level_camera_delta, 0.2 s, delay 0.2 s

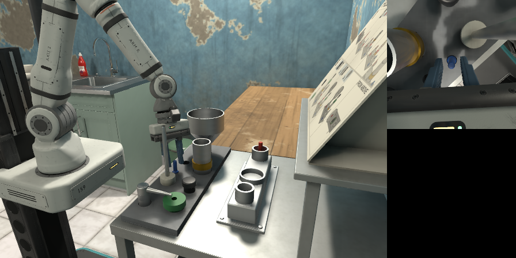R -71 363 699, 11 97 -22, -89 0 -45, 29. Camera 417, -1 35 94, 100 4 0

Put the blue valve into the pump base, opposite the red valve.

R500500500500500500471
